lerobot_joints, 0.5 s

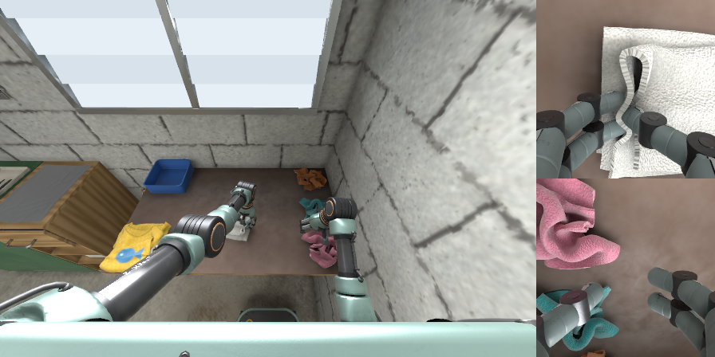R joints -2 -5 109 5 -97 -90, 441 -174 162, 17 18 -97, -2 98 17, 36, tips 0 -27 146, 12 26 146, -12 26 146. L joints 42 -14 20 -14 -74 -85, 519 109 36, -18 9 -98, 18 98 5, 0, tips 0 6 141, 12 -9 145, -12 -6 144. Torso joints 940. Base. Head 0 50. Camera 131 0 857, 64 0 -77, 0 -100 0
{"right_j1.pos": -2.1, "right_j2.pos": -5.4, "right_j3.pos": 108.8, "right_j4.pos": 4.8, "right_j5.pos": -96.8, "right_j6.pos": -90.2, "right_grip.pos": 29, "right_thumb_x.pos": 0.0, "right_thumb_y.pos": -27.3, "right_thumb_z.pos": 145.7, "right_index_x.pos": 11.5, "right_index_y.pos": 26.0, "right_index_z.pos": 146.5, "right_middle_x.pos": -11.5, "right_middle_y.pos": 26.0, "right_middle_z.pos": 146.5, "left_j1.pos": 41.8, "left_j2.pos": -13.7, "left_j3.pos": 20.0, "left_j4.pos": -13.7, "left_j5.pos": -74.0, "left_j6.pos": -84.8, "left_grip.pos": 0, "left_thumb_x.pos": 0.0, "left_thumb_y.pos": 5.7, "left_thumb_z.pos": 141.4, "left_index_x.pos": 11.5, "left_index_y.pos": -8.7, "left_index_z.pos": 145.1, "left_middle_x.pos": -11.5, "left_middle_y.pos": -5.8, "left_middle_z.pos": 144.1, "t1.pos": 939.7, "forward.pos": 0.0, "left.pos": 0.0, "turn_left.pos": 0.0, "pan.pos": 0.0, "tilt.pos": 50.1}

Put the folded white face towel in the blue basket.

{"right_j1.pos": -2.1, "right_j2.pos": -5.4, "right_j3.pos": 108.8, "right_j4.pos": 4.8, "right_j5.pos": -96.8, "right_j6.pos": -90.2, "right_grip.pos": 29, "right_thumb_x.pos": 0.0, "right_thumb_y.pos": -26.7, "right_thumb_z.pos": 145.6, "right_index_x.pos": 11.5, "right_index_y.pos": 25.6, "right_index_z.pos": 146.4, "right_middle_x.pos": -11.5, "right_middle_y.pos": 26.4, "right_middle_z.pos": 146.4, "left_j1.pos": 38.4, "left_j2.pos": -12.9, "left_j3.pos": 26.7, "left_j4.pos": -9.2, "left_j5.pos": -75.9, "left_j6.pos": -88.0, "left_grip.pos": 20, "left_thumb_x.pos": 0.0, "left_thumb_y.pos": 21.3, "left_thumb_z.pos": 146.1, "left_index_x.pos": 11.5, "left_index_y.pos": -21.0, "left_index_z.pos": 146.6, "left_middle_x.pos": -11.5, "left_middle_y.pos": -20.4, "left_middle_z.pos": 146.4, "t1.pos": 939.8, "forward.pos": 0.1, "left.pos": 0.1, "turn_left.pos": 0.0, "pan.pos": 0.0, "tilt.pos": 50.0}
